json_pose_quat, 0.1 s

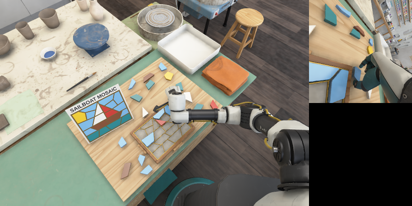R 308 -556 35, -25 -15 -96, 46 -89 2, 27, tips 15 17 125, 15 75 126, 7 44 74, -10 41 66, -21 39 60. Base. Camera 330 -31 924, 8 -48 -87, -99 -13 -1
{"arm": {"position": [0.308, -0.556, 0.035], "rotation": [0.045, 0.962, 0.230, -0.140], "gripper": 0.027, "thumb": [0.015, 0.017, 0.125], "index": [0.015, 0.075, 0.126], "middle": [0.007, 0.044, 0.074], "ring": [-0.010, 0.041, 0.066], "little": [-0.021, 0.039, 0.060]}, "base": [0.000, 0.000, 0.000]}

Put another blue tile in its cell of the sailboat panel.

{"arm": {"position": [0.308, -0.556, 0.029], "rotation": [0.048, 0.961, 0.233, -0.141], "gripper": 0.021, "thumb": [0.015, 0.021, 0.125], "index": [0.015, 0.069, 0.126]}}
